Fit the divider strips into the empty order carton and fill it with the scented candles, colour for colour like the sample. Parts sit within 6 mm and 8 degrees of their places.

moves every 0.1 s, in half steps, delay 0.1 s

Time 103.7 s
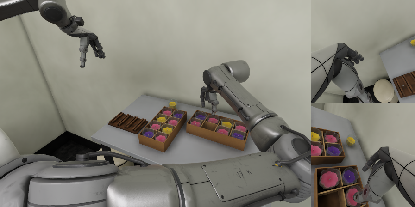C531 R543612426500600500471500596039t512512634i516588636m507547578r489544570e558577314 L430556439500600500466500406104t509510633i525388635m506387635r489387631e334513405

R419496577m500499503
R419496577
R419496577
R419498577
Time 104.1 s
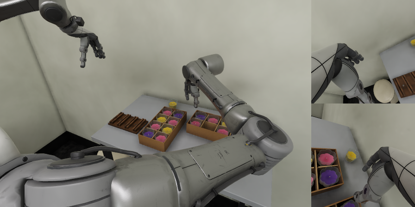C531 R529611440500600499471501596038t512513634i516588636m507547580r489544571e548578331 L430556439500600500466500406104t509510633i525388635m506387635r489387631e334513405

R425502573
R428506568
R442516554
R462526536
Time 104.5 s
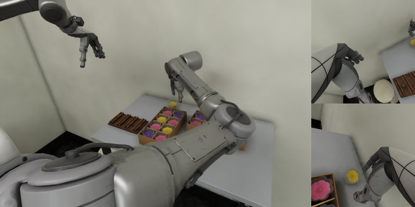C531 R514613454500600499471501596038t512513634i516588636m507547580r489544571e537578345 L429556439500600500466500406104t509510633i525388635m506387635r489387631e334513405

R481528518
hold
hold
hold
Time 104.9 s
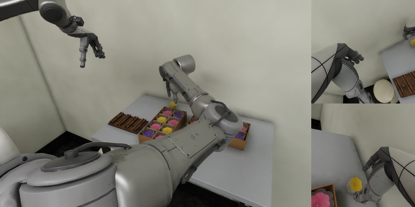C531 R512617457500600500471500596038t512513634i516588636m507547580r489544571e534580347 L429556439500600500466500406104t509510633i525388635m506387635r489387631e334513405

R500498497
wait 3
R500498497
hold
hold
R500512497t500501500i500497500
R500524497t500502500i500496500
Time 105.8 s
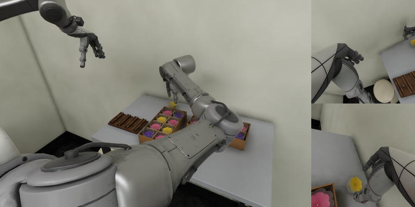C531 R512617457500600500471500596038t512513634i516588636m507547580r489544571e534581347 L429556439500600500466500406104t509510633i525388635m506387635r489387631e334513405

R500524497i500495500
R500512497t500502500i500495500
R497504498t500502500i500494500
R497500498t500502500i500494500
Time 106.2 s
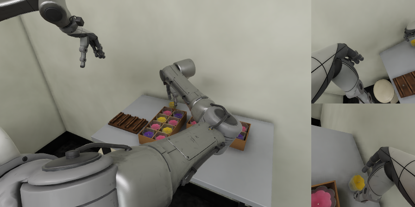C531 R512622457500600500471500596033t513515634i516582636m507547580r489544571e534582347 L429556439500600500466500406104t509510633i525388635m506387635r489387631e334513405

Rt501503500i500494500
Rt500501499i500497499
Rt500507499i501492498m500500499r500500499
Rt501513498i502488497m500500496r500500497
Rt501515498i502486497
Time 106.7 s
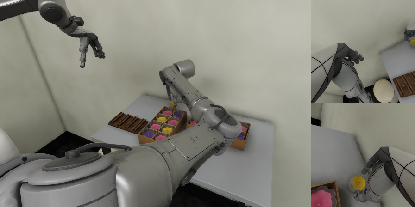C531 R512622457500600500471500596030t513516634i517577635m507547578r489544570e533583347 L429556439500600500466500406104t509510633i525388635m506387635r489387631e334513405

R500492497t501516498i501486497m500500496r500500497
R500470497t501515498m500500497r500500497
R500444497t501515498m500500497r500500497e505468509
R501428496t501515498m500500497r500500497
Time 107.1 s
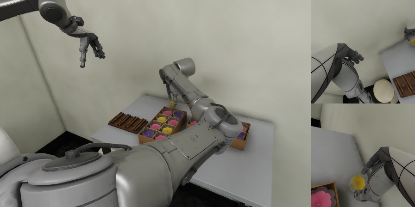C531 R512617457500600500471500596029t513517634i516577635m507547574r489544566e534580347 L429556439500600500466500406104t509510633i525388635m506387635r489387631e334513405

R506426487t501515498m500500497r500501497
R521442460t501515498m500500497r500501497
R540462433t501515498m500500497
R555484411t501515498m500501498r500501498
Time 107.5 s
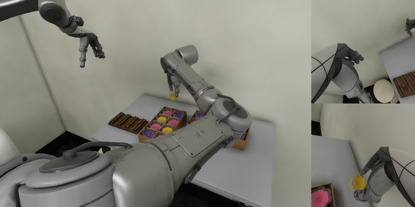C531 R516605450501600500471500596029t513517634i516577635m507547570r489545562e541575342 L429556439500600500466500406104t509510633i525388635m506387635r489387631e334513405

R562494401t501515498m500501498
R564500395t501515498m500501499r500501499
R564500393t501515498m500501499r500501499
R563498394t501515498
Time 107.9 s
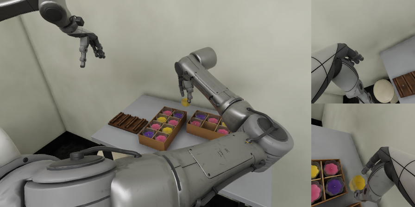C531 R529605430501600501471499596030t513517634i516577635m507548568r489546560e554576322 L430556439500600500466500406104t509510633i525388635m506387635r489387631e334513405

R562500396t501515498
R561502400t501515498e540480401
R557504408t501515498
R545510426t501515498
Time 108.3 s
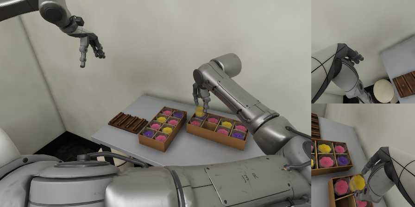C531 R542605408501600501471499596030t513517634i516577635m507549568r489546560e563573301 L430556439500600500466500406104t509510633i525388635m506387635r489387631e334513405

R530516445t501515498
R515512471t500515498
Rt500515498
Rt500515498
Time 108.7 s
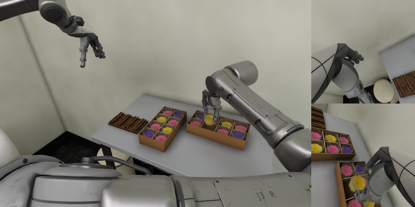C531 R546607403500600500471500596030t513517634i516577635m507549568r489546560e564572293 L430556439500600500466500406104t509510633i525388635m506387635r489387631e334513405

Rt500515498
R497498498t500515498
Rt500515498
Rt500515498
Rt500515498
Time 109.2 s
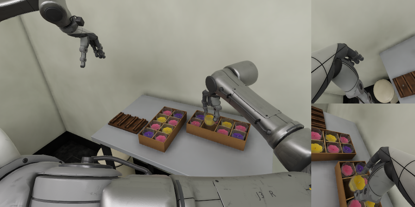C531 R546608403500600500471500596030t513517634i516577635m507549568r489546560e564572293 L430556439500600500466500406104t509510633i525388635m506387635r489387631e334513405

Rt500515498
Rt500515498
Rt500515498
Rt500515498
R497506498t500512499i502488498
R497520498t499510499i501490499
R497534498t499509499i501491499
R498540499t500508499i501492499
R498538499t499507499r500500501
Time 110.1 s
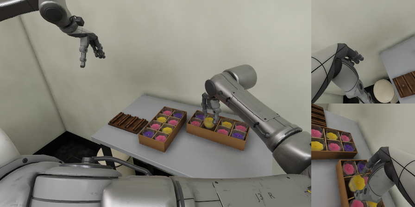C531 R545613403500600500471500596031t513516634i516578636m507549568r489546560e564575292 L430556439500600500466500406104t509510633i525388635m506387635r489387631e334513405

R498530499t499507500i501493499m500500501
R497520498t499507500
Rt499507500i500494499m500499502r500499501
Rt499507499
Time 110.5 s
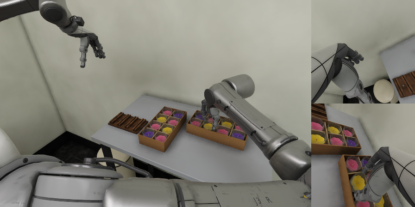C531 R545619403500600500471500596031t513516634i517578636m507549569r489546561e563578292 L430556439500600500466500406104t509510633i525388635m506387635r489387631e334513405

Rt499507499r500499502
R498498499t500507499m500500501
Rt500506499
Rt499506499m500500501
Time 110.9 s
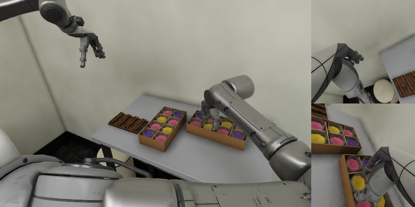C531 R545619403500600500471500596031t513516634i516578636m507548570r489545563e563578292 L430556439500600500466500406104t509510633i525388635m506387635r489387631e334513405

R497496500t499506499
Rt499507499
Rt499507500
R498498499t499506500
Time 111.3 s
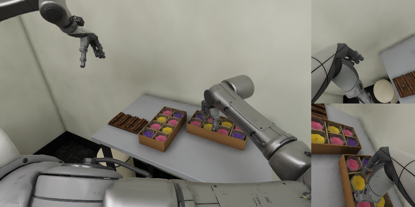C531 R545619403500600500471500596031t513516634i516578636m507548571r489545563e563578292 L430556439500600500466500406104t509510633i525388635m506387635r489387631e334513405

Rt499506500
Rt500505499i501496499
R498498499t500502500i500499500
R498500499t500499500i500501500
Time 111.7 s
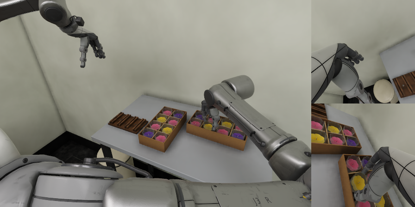C531 R545619403500600500471500596031t513515634i516578636m507548571r489545563e563578292 L430556439500600500466500406104t509510633i525388635m506387635r489387631e334513405

hold
Rt500499500i500501500
R497494498t500499500
R497488498t500497500i500503500
